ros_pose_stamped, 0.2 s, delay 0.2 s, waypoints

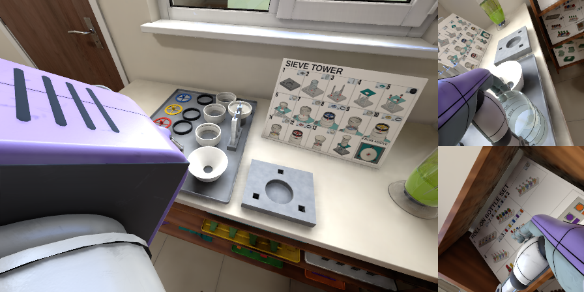R 264 -315 94, 98 21 0, 21 -98 0, 96, tips 15 -12 123, 21 106 124, 4 106 125, -13 107 122. L 236 431 85, 0 0 -100, -80 61 0, 76, tips 16 -1 124, 23 -92 125, 6 -92 125, -10 -40 66. Base. Head 50 46. Camera 149 61 498, 45 53 -72, 76 -65 0
right_pose: {position: {x: 0.2638, y: -0.3147, z: 0.0939}, orientation: {x: -0.704, y: -0.074, z: -0.703, w: 0.074}}
right_gripper: {position: 0.0960}
right_thumb: {thumb_x: 0.0149, thumb_y: -0.0121, thumb_z: 0.1230}
right_index: {index_x: 0.0211, index_y: 0.1057, index_z: 0.1242}
right_middle: {middle_x: 0.0040, middle_y: 0.1064, middle_z: 0.1253}
right_ring: {ring_x: -0.0125, ring_y: 0.1067, ring_z: 0.1216}
left_pose: {position: {x: 0.2361, y: 0.4308, z: 0.0851}, orientation: {x: 0.444, y: -0.896, z: 0.000, w: 0.001}}
left_gripper: {position: 0.0762}
left_thumb: {thumb_x: 0.0155, thumb_y: -0.0006, thumb_z: 0.1239}
left_index: {index_x: 0.0234, index_y: -0.0918, index_z: 0.1254}
left_middle: {middle_x: 0.0060, middle_y: -0.0917, middle_z: 0.1249}
left_ring: {ring_x: -0.0103, ring_y: -0.0400, ring_z: 0.0659}
base: {forward: 0.0000, left: 0.0000, turn_left: 0.000}
head: {pan: 0.869, tilt: 0.809}

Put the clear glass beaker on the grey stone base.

right_pose: {position: {x: 0.2641, y: -0.3147, z: 0.0943}, orientation: {x: -0.705, y: -0.080, z: -0.701, w: 0.074}}
right_thumb: {thumb_x: 0.0149, thumb_y: -0.0120, thumb_z: 0.1231}
right_index: {index_x: 0.0211, index_y: 0.1056, index_z: 0.1242}
right_middle: {middle_x: 0.0039, middle_y: 0.1063, middle_z: 0.1253}
right_ring: {ring_x: -0.0126, ring_y: 0.1067, ring_z: 0.1216}
left_pose: {position: {x: 0.2361, y: 0.4308, z: 0.0858}, orientation: {x: 0.445, y: -0.896, z: 0.000, w: 0.001}}
left_gripper: {position: 0.0594}
left_thumb: {thumb_x: 0.0165, thumb_y: -0.0278, thumb_z: 0.1229}
left_index: {index_x: 0.0225, index_y: -0.0812, index_z: 0.1262}
left_middle: {middle_x: 0.0060, middle_y: -0.0802, middle_z: 0.1239}
left_ring: {ring_x: -0.0103, ring_y: -0.0410, ring_z: 0.0639}
base: {forward: -0.0003, left: -0.0002, turn_left: 0.000}
head: {pan: 0.865, tilt: 0.808}
